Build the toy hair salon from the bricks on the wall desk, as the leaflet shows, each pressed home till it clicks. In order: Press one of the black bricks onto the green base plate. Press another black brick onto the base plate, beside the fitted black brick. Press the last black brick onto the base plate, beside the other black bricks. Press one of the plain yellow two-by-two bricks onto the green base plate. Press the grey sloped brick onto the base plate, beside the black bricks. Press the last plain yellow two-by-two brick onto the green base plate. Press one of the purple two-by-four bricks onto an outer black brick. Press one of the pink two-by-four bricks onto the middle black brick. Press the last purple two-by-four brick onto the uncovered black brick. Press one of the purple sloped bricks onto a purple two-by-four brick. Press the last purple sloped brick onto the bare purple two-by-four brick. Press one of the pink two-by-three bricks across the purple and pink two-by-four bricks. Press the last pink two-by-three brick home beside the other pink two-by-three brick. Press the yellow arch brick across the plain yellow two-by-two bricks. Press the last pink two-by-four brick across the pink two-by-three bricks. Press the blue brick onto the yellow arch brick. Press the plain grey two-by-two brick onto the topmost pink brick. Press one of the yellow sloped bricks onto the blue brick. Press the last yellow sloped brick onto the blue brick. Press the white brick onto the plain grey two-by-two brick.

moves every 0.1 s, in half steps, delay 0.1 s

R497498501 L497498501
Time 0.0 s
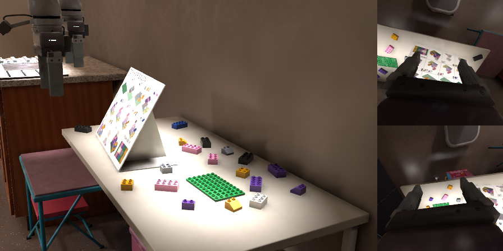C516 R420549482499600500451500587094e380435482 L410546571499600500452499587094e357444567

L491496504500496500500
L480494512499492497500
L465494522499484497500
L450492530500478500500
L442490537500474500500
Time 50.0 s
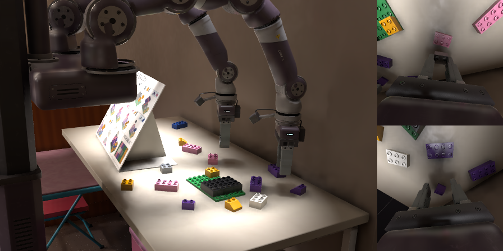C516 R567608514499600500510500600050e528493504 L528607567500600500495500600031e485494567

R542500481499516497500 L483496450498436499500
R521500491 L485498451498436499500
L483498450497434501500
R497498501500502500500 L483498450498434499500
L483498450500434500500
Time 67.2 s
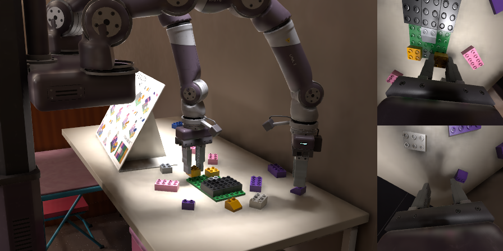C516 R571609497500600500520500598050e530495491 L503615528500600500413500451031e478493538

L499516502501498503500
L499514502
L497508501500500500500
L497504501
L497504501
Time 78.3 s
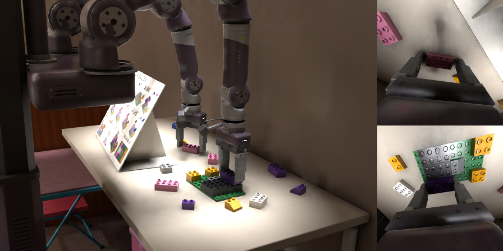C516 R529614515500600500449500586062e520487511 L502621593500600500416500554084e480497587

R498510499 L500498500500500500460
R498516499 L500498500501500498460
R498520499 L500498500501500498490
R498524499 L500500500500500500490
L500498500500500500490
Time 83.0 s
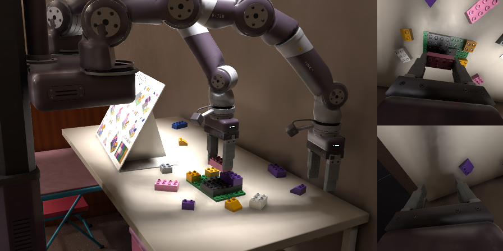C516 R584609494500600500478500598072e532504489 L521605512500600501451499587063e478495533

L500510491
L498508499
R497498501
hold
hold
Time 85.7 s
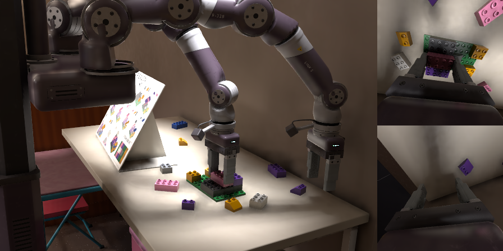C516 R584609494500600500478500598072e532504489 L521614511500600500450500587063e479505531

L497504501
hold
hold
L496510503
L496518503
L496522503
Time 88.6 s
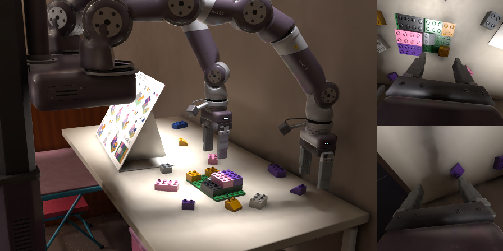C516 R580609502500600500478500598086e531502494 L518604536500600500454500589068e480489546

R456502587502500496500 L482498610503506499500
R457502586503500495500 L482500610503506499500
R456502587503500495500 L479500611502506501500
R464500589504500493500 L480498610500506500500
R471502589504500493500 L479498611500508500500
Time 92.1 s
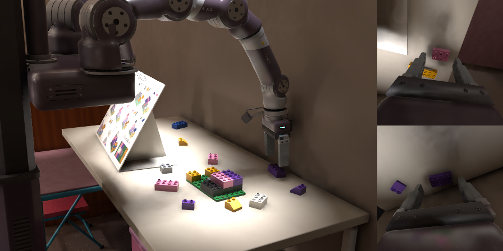C516 R567612545510599503479500598086e522502520 L435612677500600499455501589068e426497639

hold
Le506494506
hold
hold
hold
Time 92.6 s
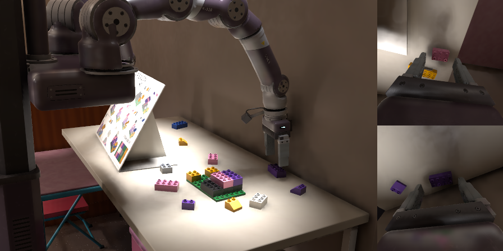C516 R567612545510599503479500598086e522502520 L435612677500600499455500589068e426496639

hold
hold
R500498496 L501496494
R501498494
hold
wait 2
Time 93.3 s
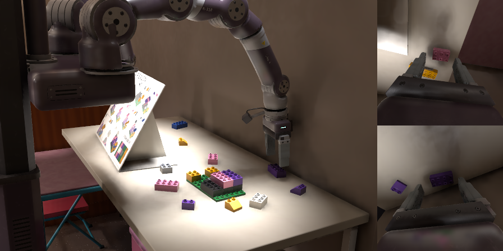C516 R567612544510599503479500598086e522501520 L436612677500600499455500589068e426496639

R499512497500496500500 L499498497
R502524496500494500500
R503530495500494500500
R500530496
R497526496
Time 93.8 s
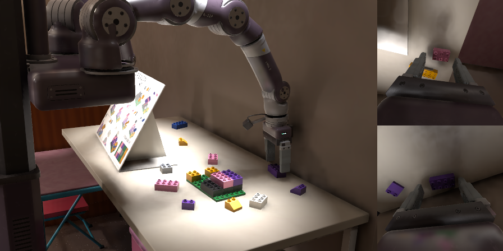C516 R567617544509600503475500597086e522506520 L436612676500600499455500589068e426496639

R496520498
hold
R499502497
hold
R499498497501500498460
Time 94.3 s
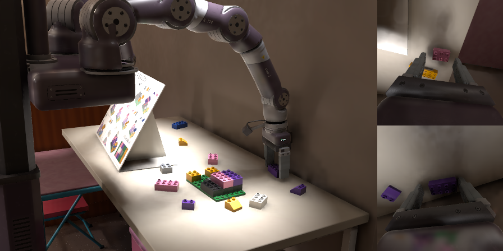C516 R567621544510600503475500597086e522510520 L436612677500600499455500589068e426496639

R499498497501500498460
R499498497500500500460
R499498497500500500490
R499498497500500500490
R498498499500500500490
hold
R499498497
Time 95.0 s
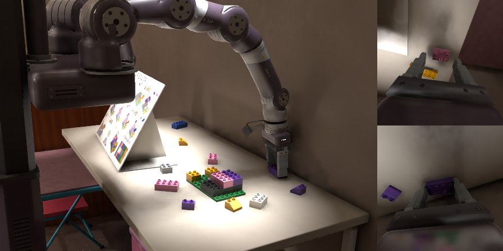C516 R567621544510599503475500597062e522510520 L436612676500600499455500589068e426496639

hold
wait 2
R496486495
R489474492
R465466477498496504500
R443462463497492505500
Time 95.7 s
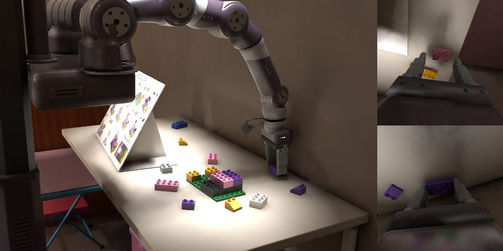C516 R566618543510599503475500597062e522507520 L436612677500600499455500589068e426496639

R431462452498490508500
R426468447498490508500
R425474446496490507500
R425474446496490507500
R426474447500490504500
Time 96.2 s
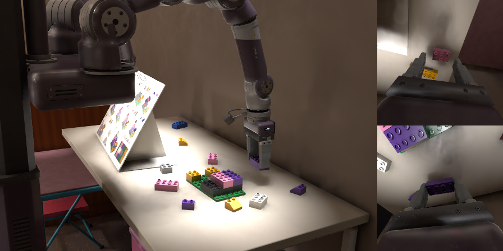C516 R548609531506600502466500594062e519489516 L436612676500600499455501589068e426496639

R427478445502488501500
R427480445501488498500
R425482444501490498500
R425488446501490498500
R428496448503488499500
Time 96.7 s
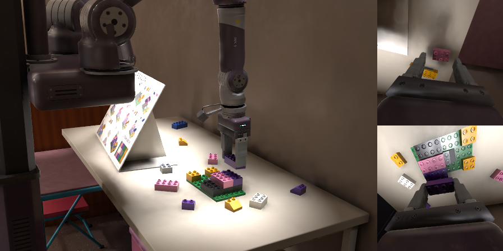C516 R529603517506600502457500590062e514477510 L436612676500600499455501589068e426496639

R441504457502490496500
R456510468502494496500
R473512479502496496500
R486510488503498495500
R495508493
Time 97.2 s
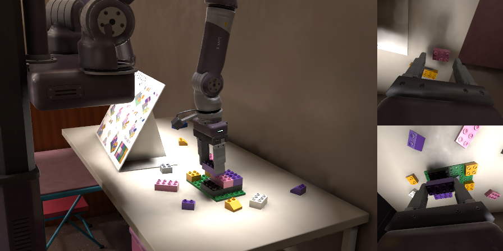C516 R515605507508600505450499587062e513478505 L436612676500600499455500589068e426496639

R497506496
hold
hold
Re532504508
Re532504508
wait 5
R499510497
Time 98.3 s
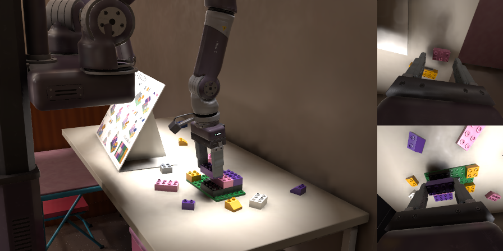C516 R514606507510599506450500586062e514480505 L436612676500600499455500589068e426496639

R500520496
R502522496
R501520498
R500516500
R500514500
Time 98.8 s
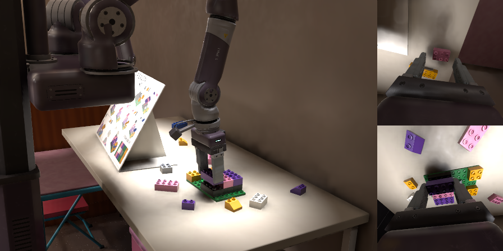C516 R514611507510599506450500586062e515485505 L436612676500600499455500589068e426496639

R501510498
R499508497
R499506497
R499504497
hold
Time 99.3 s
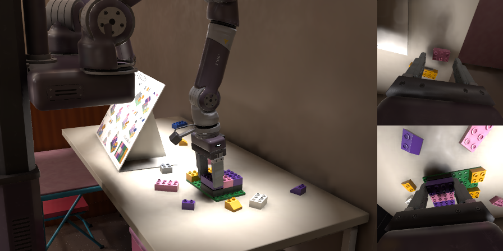C516 R514614507510599506450500586062e516487505 L436612676500600499455500589068e426496639

hold
R499512497
R499518497
R499522497
R499524497
hold
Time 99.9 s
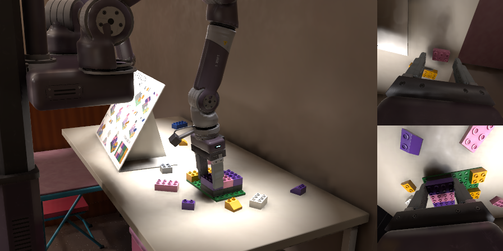C516 R514614507511599506450500586062e517488505 L435612676500600499455501589068e426496639

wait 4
R499512497
R499502497499500502510
hold
hold
R496496498
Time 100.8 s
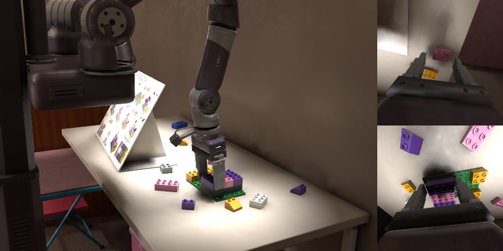C516 R515615507510599506450500587072e516489506 L436612676500600499455500589068e426496639

R496494498
R499484497
R501470498
R498454495500496500500
R494444490499490502479
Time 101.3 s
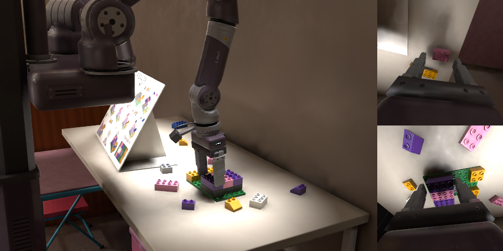C516 R514611507510599506450500586072e515485505 L436612676500600499455500589068e426496639

R487456482495478504500
R480476474492468507500
R478498470492462507500
R477512467494460506500
R477516467495458504500
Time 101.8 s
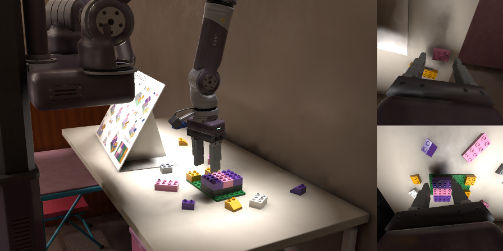C516 R511603502505600503432501573051e513476501 L436612676500600499455501589068e426496639

R476516469496460503500
R474518468496460503500
R477518467497460501500
R477518467497460501500
R479516471497460501500
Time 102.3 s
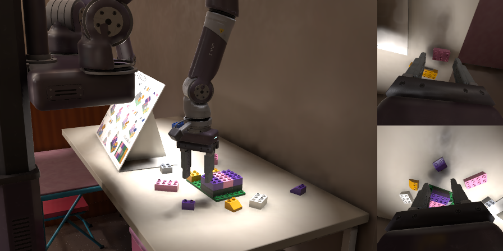C516 R504607494501600501409501541051e516482495 L436612676500600499455501589068e426496639

R482514474499466502500
R486512479499474502500
R491506486500484500500
R493504492500492500500
R496504495
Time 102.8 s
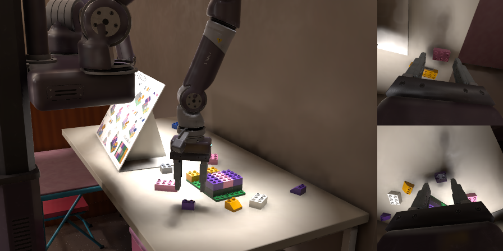C516 R500611488500600501401500514051e517486489 L436612676500600499455500589068e426496639

R497504496
R499502497
hold
hold
hold
R498512499
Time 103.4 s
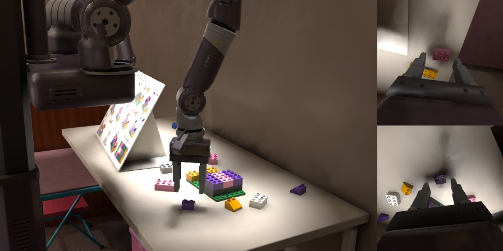C516 R500612487500600500401500513051e518487488 L436612676500600499455500589068e426496639

R499526502
R499530502
R498528499
R498524499
R499520497
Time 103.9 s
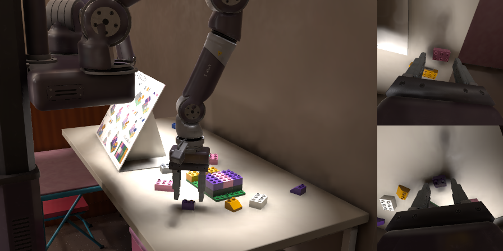C516 R500618488500600500401500513051e519494489 L436612676500600499455500589068e426496639

hold
hold
hold
R498500499498500499460
R498500499498500499460
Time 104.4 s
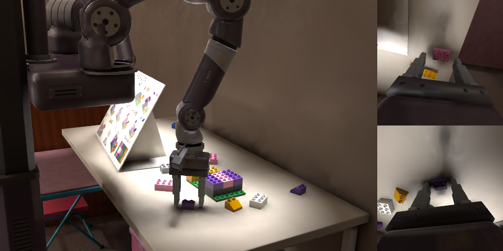C516 R500621488500600500401500513051e519497489 L436612676500600499455500589068e426496639

R498500499500500500460
R499498497503500499490
R499498497501500498490
R499500497500500500490
hold
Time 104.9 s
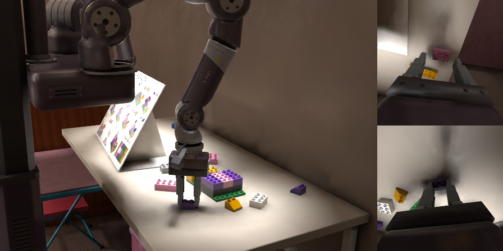C516 R500621488501600500401501513030e519497490 L436612676500600499455500589068e426496639

hold
hold
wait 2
R501478498
R502454501500498500500
R509442509500492500500
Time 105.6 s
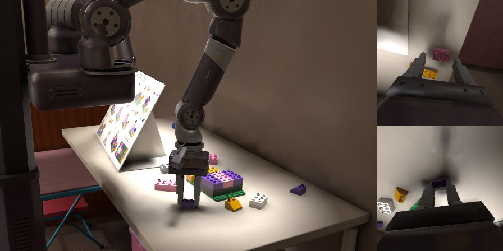C516 R500619488500600500401500513030e519495489 L436612676500600499455500589068e426496639

R518438521500486500500
R532440538500478500500
R543444550500470500500
R547462552501466503500
R549480553502466501500
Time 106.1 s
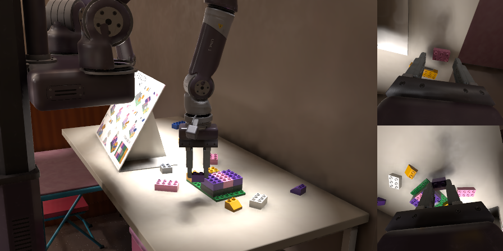C516 R506603496501600499400501497030e513477497 L436612676500600499455500589068e426496639

R550494551502466501500
R550502551500466500500
R546510550500468500500
R543512550501468498500
R539512541501472498500
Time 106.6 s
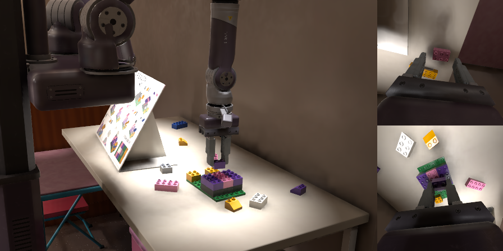C516 R519602509500600500405499468030e513476507 L436612676500600499455500589068e426496639

R530514532501478498500
R518514521501486498500
R510512510
R505508503500498500500
R501506498
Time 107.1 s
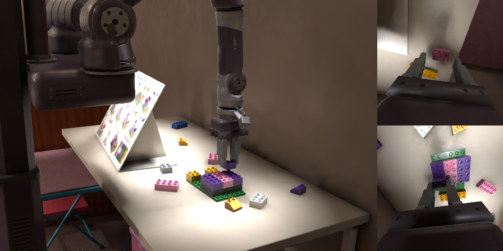C516 R527606519500600500414500450030e514480512 L436612677500600499455500589068e426496639

hold
hold
hold
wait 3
R496504498
R496508498
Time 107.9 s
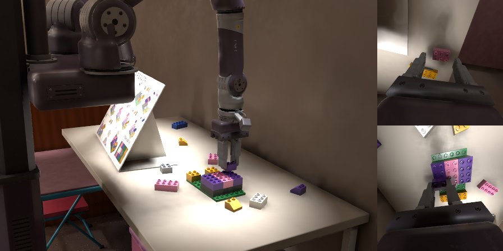C516 R527607519500600499414500449030e514481512 L436612676500600499455500589068e426496639

R497508496
R499508497
R499506497e509506505 Le501502498
R499504497
hold
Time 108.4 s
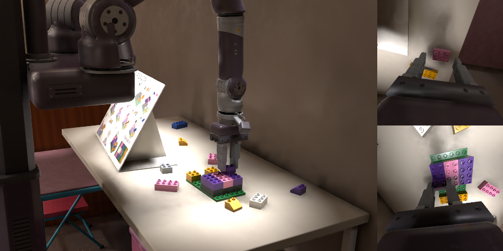C516 R527609519500600499414500449030e515483513 L436612677500600499455500589068e426496639

hold
hold
R499510497
R499516497
R499518497
R499518497
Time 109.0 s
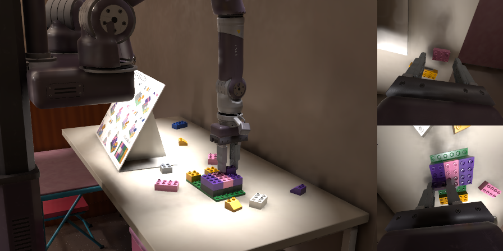C516 R527610519500600499414500449030e516484513 L436612676500600499455501589068e426496639

hold
hold
hold
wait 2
R499508497
R499500497500500500510
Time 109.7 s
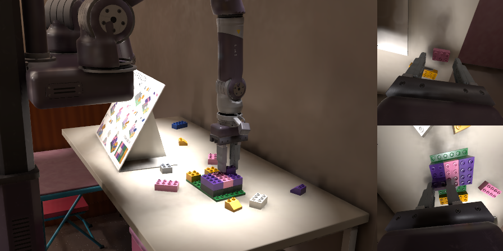C516 R527610519500600499414500449030e516484513 L435612676500600499455501589068e426496639

R499498497
hold
hold
R498494499
R499476497
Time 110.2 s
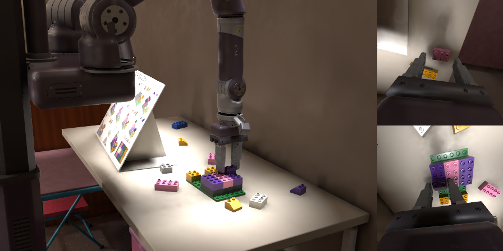C516 R527610519500600499414500449040e515484513 L436612677500600499455500589068e426496639

R502456496502500501511
R516456495502498501500
R536466492502494501500
R558478488500490500500
R575488488500486500500
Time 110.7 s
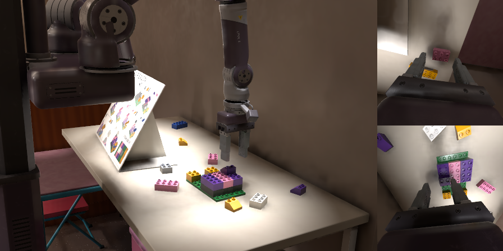C516 R532600518500600500415500447051e515476510 L436612676500600499455501589068e426496639

R589502486500484500500
R594514485500484500500
R597522484501482498500
R597528484499482497500
R590530485499484497500
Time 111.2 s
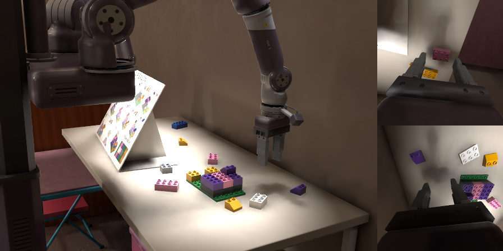C516 R557603515499600501425500434051e523484504 L436612676500600499455500589068e426496639

R583530485499486497500
R565528489501488498500
R545524492501492498500
R523516494
R506508497
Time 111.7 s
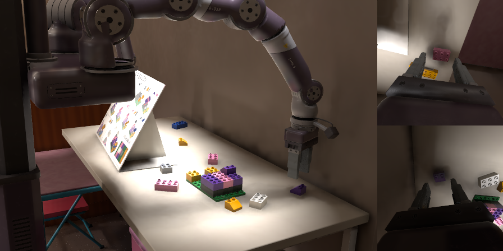C516 R575611513499600500433500426051e529502500 L436612676500600499455500589068e426496639

hold
R498500499
hold
hold
hold
R496512498
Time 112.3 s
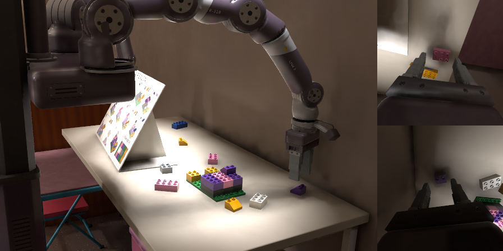C516 R576612513500600500433500426051e530503500 L436612676500600499455500589068e426496639

R496524498
R496530498
R496530498
R498526499
R498520499
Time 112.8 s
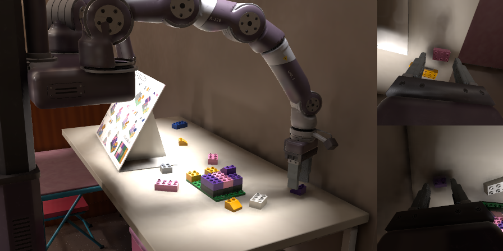C516 R575619513500600500433500426051e530509500 L436612676500600499455500589068e426496639

R498510499
hold
hold
R499498497500500500460
R499498497500500500460
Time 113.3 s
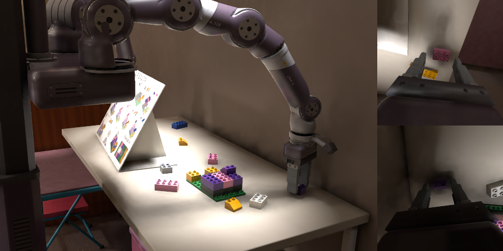C516 R575621513500600500433500426051e530512500 L436612676500600499455500589068e426496639

R499498497500500500463
hold
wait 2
R498488499
R495474497
R479466498500502500500
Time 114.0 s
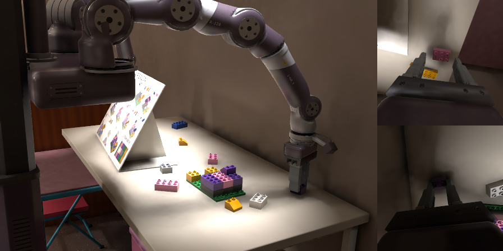C516 R575620513500600500433500426030e530511500 L436612676500600499455500589068e426496639

R461460497500506500500
R434458496500510500500
R415456498500510500500
R409454497499512502500
R407456496501512503500
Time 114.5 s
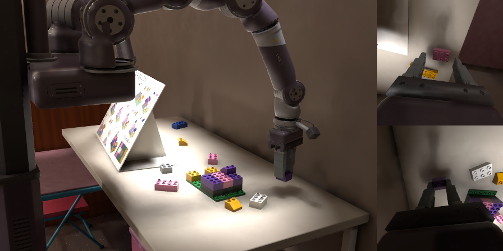C516 R562610512502600500428501430030e526492502 L436612676500600499455500589068e426496639

R405458495501512503500
R407462496501512503500
R409470497501512503500
R407476496499512502500
R407490496499512502500
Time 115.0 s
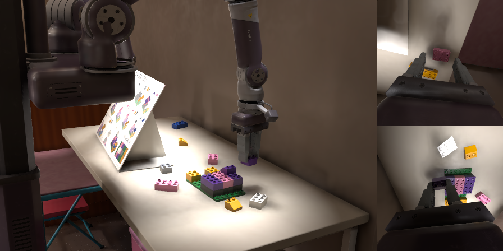C516 R537599512501600501421501439030e517475504 L436612676500600499455500589068e426496639

R409506497501512503500
R423522495501512503500
R441532496499508502500
R462534498500504500500
R479530498
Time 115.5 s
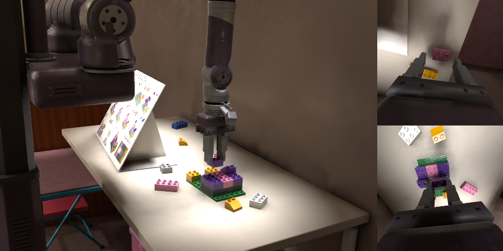C516 R515602511500600500415500448030e511475509 L436612676500600499455500589068e426496639

R490522497502502501500
R497510496
R499502497500500500500
hold
hold
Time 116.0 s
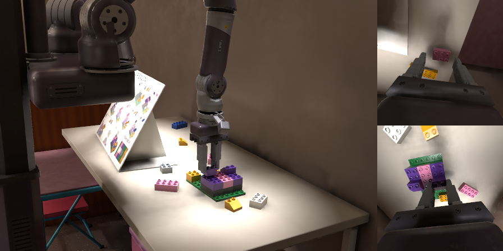C516 R513607511500600500414500449030e512480510 L436612676500600499455500589068e426496639

hold
hold
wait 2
R499504497 L498510499503498499500
R499508497 L498524504
R501508498 L499530502500498500500
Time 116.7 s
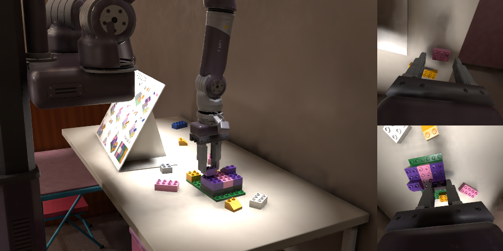C516 R513607511500600500414500449030e513480510 L436613677500600500454500589068e426497639

R500508500 L498530499
R499506497 L499526497
R499504497 L499520497
hold
L499500497
